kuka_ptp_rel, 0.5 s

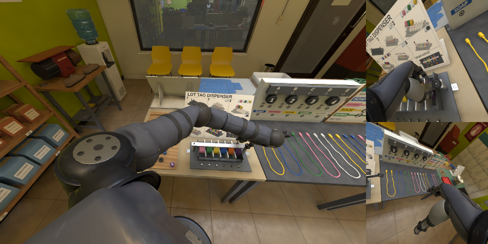R joints 110 54 -73 103 -99 95 -133, 532 -253 505, 0 0 -100, 100 0 0, 96, tips 15 -12 123, 21 106 124, 4 106 125, -13 107 122, -28 104 102. L joints 73 10 -95 65 45 -94 120, 630 103 99, 1 0 -100, -51 -86 0, 17, tips 12 -25 124, 15 -70 125, 6 -44 74, -10 -40 66, -21 -39 59. Torso joints 768. Base. Head 46 45. Camera 106 60 681, 49 50 -71, 72 -70 0

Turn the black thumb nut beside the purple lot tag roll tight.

R: PTP_REL {A1 -0.09, A2 -0.06, A3 -0.06, A4 -0.28, A5 -0.05, A6 -0.09, A7 -0.22}
L: PTP_REL {A1 -0.53, A2 -6.03, A3 0.95, A4 -8.22, A5 -0.27, A6 0.18, A7 -0.93}
L: GRIP(18.1)
L: SET_thumb({thumb_x 4.2, thumb_y 2.6, thumb_z 0.2})
